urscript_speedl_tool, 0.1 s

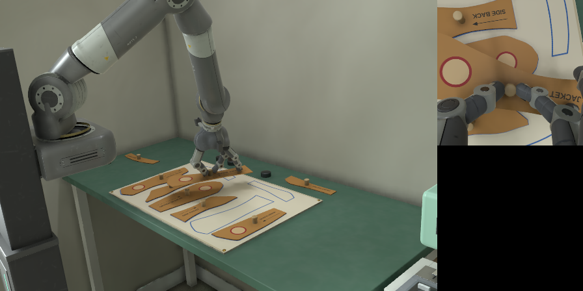R -76 570 1508, -12 93 34, 89 -5 45, 13, tips 0 -19 175, 30 95 177, 0 17 178, -30 95 176. Base. Camera 660, -3 31 95, 100 8 0

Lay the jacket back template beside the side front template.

speedl(in_tool([-0.219, -0.033, -0.095, 0.22, 0.00, -0.48]), a=5)
rq_move(255)
set_thumb([0.000, 0.000, 0.000])
set_index([0.000, 0.000, 0.000])
set_middle([0.000, 0.000, 0.000])
set_ring([0.000, 0.000, 0.000])
set_base([0.000, 0.000, 0.00])
